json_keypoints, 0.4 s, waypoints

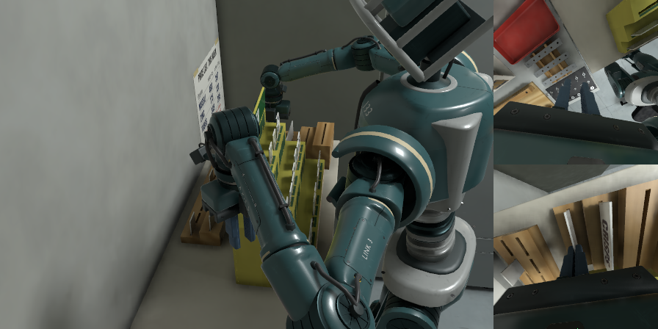R 555 -351 71, -1 0 -100, -96 -30 1, 2. L 221 382 350, 0 0 -100, -43 -90 0, 20. Base. Camera -130 909 922, 44 -70 -56, -86 -50 -6
{"right": {"points": [555.9, -351.5, 191.2, 565.3, -348.1, 71.1, 544.6, -354.5, 71.3]}, "left": {"points": [221.6, 382.3, 469.8, 212.9, 364.4, 349.8, 230.1, 400.3, 349.8]}, "base": [0.0, 0.0, 0.000]}

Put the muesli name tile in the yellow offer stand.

{"right": {"points": [535.5, -335.8, 284.9, 544.7, -337.5, 164.9, 525.0, -334.0, 165.0]}, "left": {"points": [221.6, 382.5, 469.8, 212.9, 364.6, 349.8, 230.1, 400.4, 349.8]}, "base": [0.1, -0.2, 0.000]}
